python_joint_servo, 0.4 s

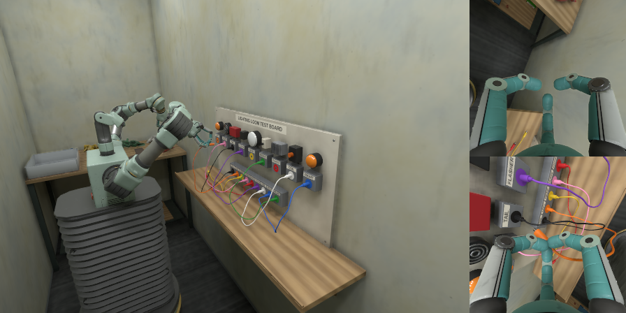R joints 136 26 -98 108 -124 116 57, 497 -126 277, 59 -19 -78, -75 24 -62, 1, tips 0 -7 129, 10 3 133, -8 3 133. L joints 156 57 -127 104 -142 136 39, 438 479 283, 29 51 -81, 40 70 58, 23, tips 0 19 133, 16 -10 132, -17 -10 133. Torso joints 215. Base. Camera -4 -1348 640, 45 84 -31, 88 -48 -4
right.servo_j([2.373, 0.457, -1.712, 1.892, -2.167, 2.027, 0.987])
right.gripper.move(0.001)
right.move_thumb(0.000, -0.007, 0.129)
right.move_index(0.010, 0.003, 0.133)
right.move_middle(-0.008, 0.003, 0.133)
left.servo_j([2.727, 0.994, -2.220, 1.813, -2.478, 2.370, 0.680])
left.gripper.move(0.023)
left.move_thumb(0.000, 0.019, 0.133)
left.move_index(0.016, -0.010, 0.132)
left.move_middle(-0.017, -0.010, 0.133)
torso.move(0.215)
base.move(0.000, 0.000, 0.000)

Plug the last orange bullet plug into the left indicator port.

right.servo_j([2.278, 0.260, -1.646, 1.754, -2.177, 1.910, 0.965])
right.gripper.move(0.000)
right.move_thumb(0.000, -0.003, 0.127)
right.move_index(-0.002, -0.001, 0.124)
right.move_middle(0.004, -0.002, 0.124)
left.move_thumb(0.000, 0.020, 0.133)
